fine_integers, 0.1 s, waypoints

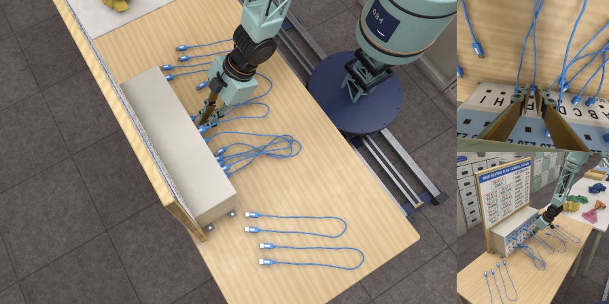R 860 15 69, 50 0 -87, 0 100 0, 15. Camera 1017 463 1093, -15 -30 -94, -86 51 -2
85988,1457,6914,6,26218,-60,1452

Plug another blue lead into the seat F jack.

86265,1523,6714,2,26189,-62,0
